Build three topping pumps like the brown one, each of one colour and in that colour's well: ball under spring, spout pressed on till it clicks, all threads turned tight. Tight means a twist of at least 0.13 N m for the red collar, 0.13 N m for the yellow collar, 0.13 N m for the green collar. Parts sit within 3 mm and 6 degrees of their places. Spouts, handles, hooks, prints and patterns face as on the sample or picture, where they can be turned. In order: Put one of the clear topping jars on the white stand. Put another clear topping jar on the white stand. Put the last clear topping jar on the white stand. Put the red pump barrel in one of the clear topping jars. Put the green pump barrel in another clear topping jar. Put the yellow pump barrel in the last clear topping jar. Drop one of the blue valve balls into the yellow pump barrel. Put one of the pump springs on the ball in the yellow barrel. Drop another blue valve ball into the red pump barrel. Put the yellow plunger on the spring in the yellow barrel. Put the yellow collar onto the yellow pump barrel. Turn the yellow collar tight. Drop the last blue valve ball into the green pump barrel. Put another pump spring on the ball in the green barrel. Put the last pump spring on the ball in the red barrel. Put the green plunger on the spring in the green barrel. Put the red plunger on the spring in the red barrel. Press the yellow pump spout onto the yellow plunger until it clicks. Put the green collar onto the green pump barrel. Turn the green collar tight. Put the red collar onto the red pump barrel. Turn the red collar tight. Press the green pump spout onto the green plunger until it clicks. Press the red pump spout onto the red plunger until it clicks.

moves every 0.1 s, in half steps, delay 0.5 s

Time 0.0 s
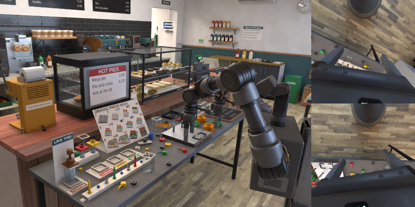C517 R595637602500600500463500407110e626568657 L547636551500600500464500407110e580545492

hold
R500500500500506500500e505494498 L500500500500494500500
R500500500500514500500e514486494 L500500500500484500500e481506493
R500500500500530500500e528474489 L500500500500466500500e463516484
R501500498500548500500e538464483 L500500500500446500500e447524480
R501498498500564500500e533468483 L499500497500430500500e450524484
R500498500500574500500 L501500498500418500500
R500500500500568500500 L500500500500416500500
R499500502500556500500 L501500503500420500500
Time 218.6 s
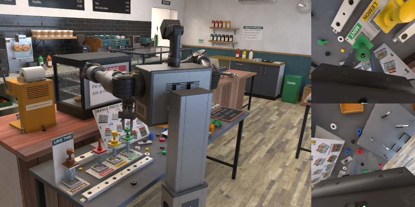C517 R531649727499600500600501506032e581554702 L460669642500600500401500516041e410571623

L501516498503506499500
L500510500503544499500
L500504500500588500500
L500502500500616500500e510482507
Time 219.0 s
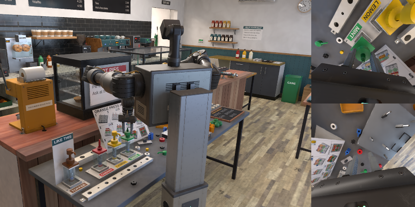C517 R531649727499600500600501506032e581554702 L460674642500600500401500516041e410575623

L500502500500622500500
L498502499500622500500
L498502499499622502500e511478510
L498502499499622502500
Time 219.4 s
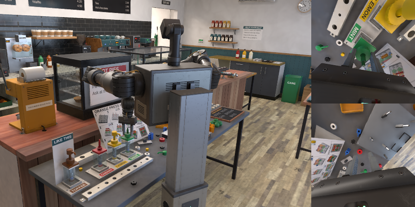C517 R531649727499600500600501506032e581554702 L460676642500600501405500532041e410576624

L498502499499624502500
L499502497500624500500e513482509
L499502497500622500500
L498502499500622500500e504500502
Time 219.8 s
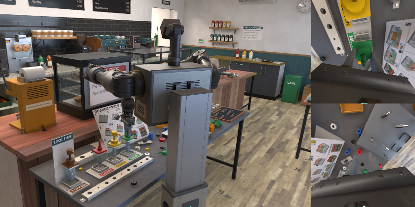C517 R531649727499600500600501506032e581554702 L460676642501600500457500590041e412573625

L498502499499622502500
L499502497499624502500
L499502497502624501500e504502502
L499502497500624500500
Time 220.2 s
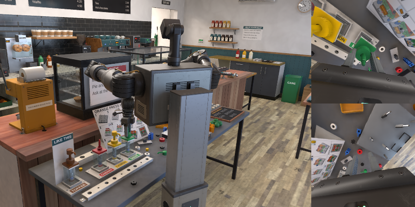C517 R531649727499600500600501506032e581554702 L460676642501600500537500593041e414569626

L498502499500622500500
L498502499500622500500e500504500
L498502499500622500500
L498502499502622501500
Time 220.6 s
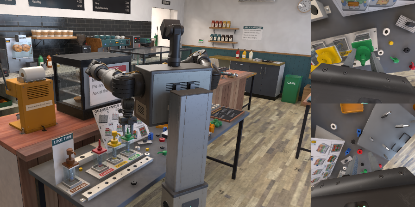C517 R531649728499600500600501506032e581554702 L460676642500600500593500537041e415568627

L498502499502622501500e496506498
L498502499500622500500
L500502500499622502500
L498502499501624503500e500508500
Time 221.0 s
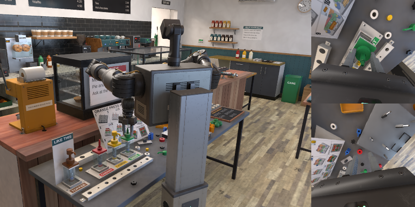C517 R531649727499600500600501506032e581554702 L460676642500600500591500459041e415567627

L498502499500622500500
L498502499500622500500
L498502499500622500500
L498502499500622500500
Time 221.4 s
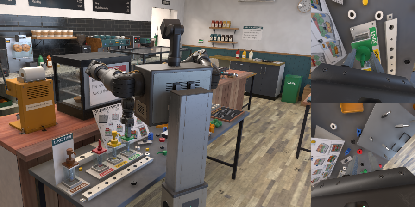C517 R531649727499600500600501506032e581554702 L460676642500600500533500405041e415568627

L498502499500614500510
L498502499500578500508
L498500499500538500500
hold
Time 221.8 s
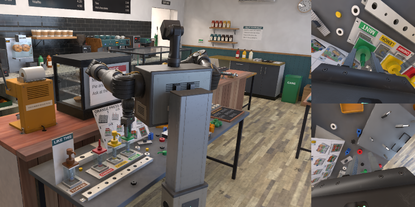C517 R531649727499600500600501506032e581554702 L460676642500600500453500412041e415568627

L500500500
hold
hold
hold
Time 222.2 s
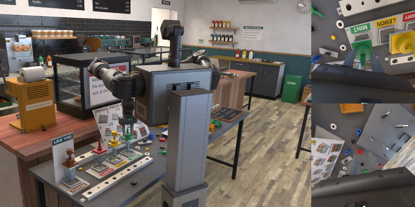C517 R531649727499600500600501506032e581554702 L460676642500600500410500457048e417565628

hold
hold
L500500500500454500500
L500500500500408500500
L500500500500378500500e491518495
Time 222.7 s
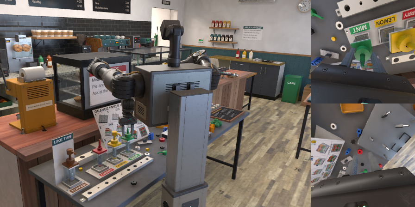C517 R531649727499600500600501506032e581554702 L460677642500600500409500458049e417565628

L500500500500374500500
L500500500500374500500
L500500500500374500500
L500500500500376500500
L500500500500374500500e492520494
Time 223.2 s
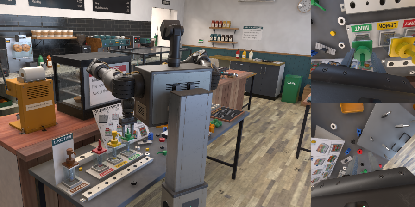C517 R531649727499600500600501506032e581554702 L460677642500600500424500436049e416566627

L500500500500372500500
L500500500500374500500
L501502498500374500500e488524492
L500500500502374501500
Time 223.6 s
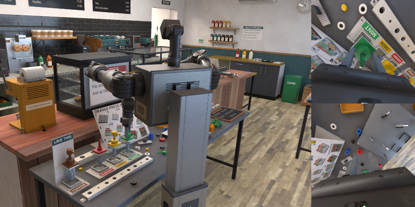C517 R531649727499600500600501506032e581554702 L460677642500600500496500400049e414570626

L500500500500374500500
L500498500500374500500e494514495
L498500499500376500500
L501500498500376500500
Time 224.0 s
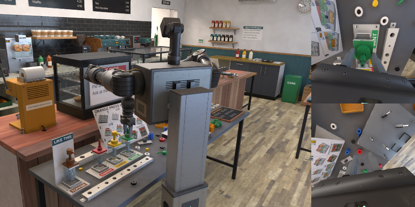C517 R531650727499600500600501506032e580553702 L460677642500600499571500430049e412574625

L501500498500374500500
L500500500500374500500e496510496
L498502499500374500500e502496501
L500500500500374500500
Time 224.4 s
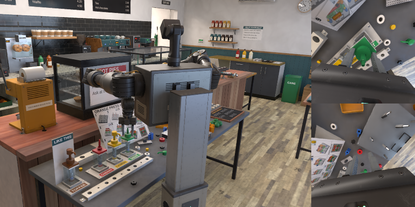C517 R531649728499600500600501506032e581554702 L460677642500600500600500506049e410578623

L500500500500376500500e498504499
L500500500500374500500e498502499
L498500499500374500500e503490504
L501500498500374500500
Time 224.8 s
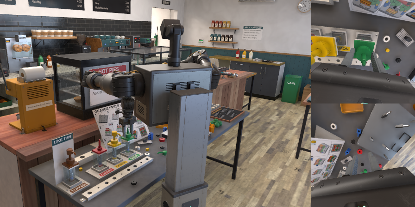C517 R531649727499600500600501506032e581554702 L460677642500600500563500578049e409582622

L501502498498374499500
L501500498500374500500e500500500
L500500500500376500500e503490504
L500498500500382500500
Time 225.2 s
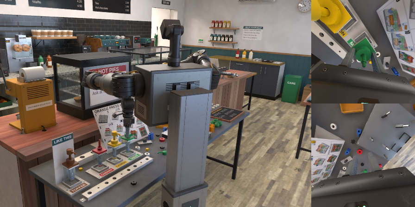C517 R531650727499600500600501506032e581554702 L460677642500600500485500599049e409582622

L501500498500420500500
L500500500500464500500
hold
L500500500500500500489
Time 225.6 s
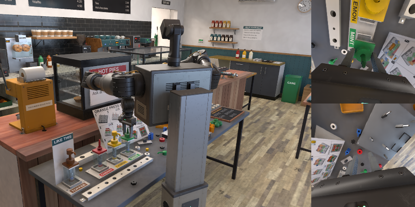C517 R531649727499600500600501506032e581554702 L460677642500600500417500555049e409583622

hold
hold
hold
L500498500500508500500
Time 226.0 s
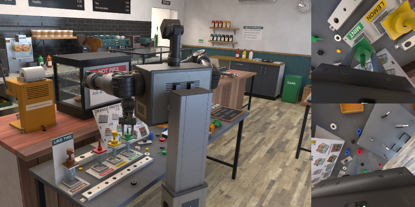C517 R531649727499600500600501506032e581554702 L460677642500600500400500503049e409582622

L500498500500546500500
L500500500500588500500e502480505
L498500499500614500500
L498500499500622500500
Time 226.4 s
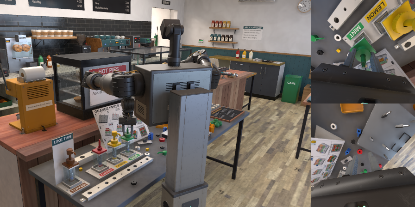C517 R531649727499600500600501506032e581554702 L460677642500600500400500502041e409583622

L500500500500624500500
L501500498500624500500e508480506
L501500498500624500500
L501500498500624500500
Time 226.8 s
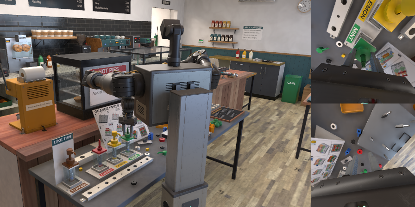C517 R531649727499600500600501506032e581554702 L460677642500600500408500538040e409581622

L500500500499624502500e512476511
L500500500499624502500
L500500500500624500500
L499500497500624500500
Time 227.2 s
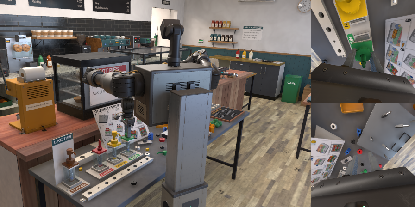C517 R531649727499600500600501506032e581554702 L460677642500600500465500594040e410578623

L499498497500622500500e512476508
L499498497499624502500
L500500500500622500500
L500500500500624500500e504500502
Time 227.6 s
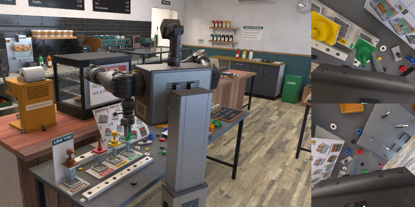C517 R531649727499600500600501506032e581554702 L460677642500600500545500590040e413573625

L500500500500624500500
L498500499500622500500
L498500499500622500500e500502500
L499500497500624500500
